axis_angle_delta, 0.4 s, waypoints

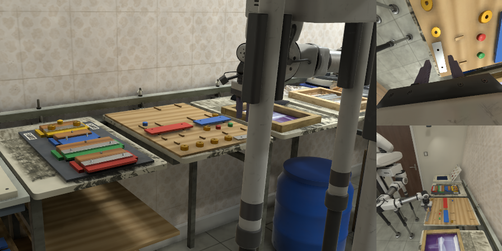R 563 -228 88, 1 0 -100, 100 -8 1, 43. Base. Camera -467 753 478, 78 -56 -29, -58 -82 3

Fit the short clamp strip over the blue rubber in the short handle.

position: -0.1 -2.9 -2.9; rotation: -0.58 0.59 -0.56 0.5; gripper: 4.4
base: 0.0 0.0 0.0
